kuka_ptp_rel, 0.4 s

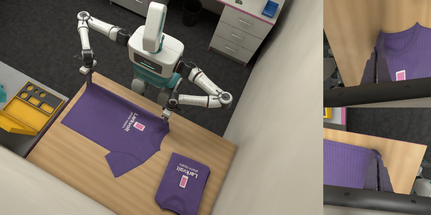R joints 114 94 -113 137 -99 82 -47, 342 -361 883, 23 0 -97, -97 -1 -23, 3. L joints 115 72 -117 143 -100 78 -18, 338 257 884, 23 0 -97, 97 0 23, 5. Torso joints 310. Base. Camera 941 413 2456, -39 -13 -91, -47 88 8

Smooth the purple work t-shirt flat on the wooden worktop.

R: PTP_REL {A1 -0.18, A2 0.19, A3 0.10, A4 0.44, A5 0.10, A6 0.56, A7 0.69}
R: GRIP(0.0)
L: PTP_REL {A1 -0.27, A2 -0.21, A3 -0.05, A4 0.52, A5 0.10, A6 0.43, A7 0.61}
L: GRIP(6.7)
